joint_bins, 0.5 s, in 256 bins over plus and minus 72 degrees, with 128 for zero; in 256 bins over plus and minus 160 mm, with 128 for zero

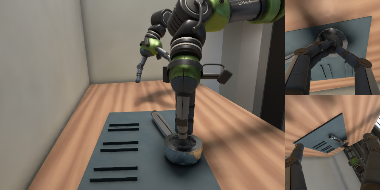R joints -19 -3 93 4 -52 -118, 484 15 133, 2 67 -74, -85 41 34, 126, tips 0 -75 145, 12 74 147, -12 74 147. L joints 11 6 78 -36 -61 -116, 520 368 75, 1 0 -100, 44 90 1, 12, tips 0 16 145, 12 -14 147, -12 -14 147. Torso joints 780. Camera 671 728 268, -18 -94 -29, -98 19 -4

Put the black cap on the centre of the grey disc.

128 128 128 128 128 128 255 128 128 128 128 128 128 128 128 128 128 128 127 128 129 128 35 128 135 130 128 123 129 128 123 129 128
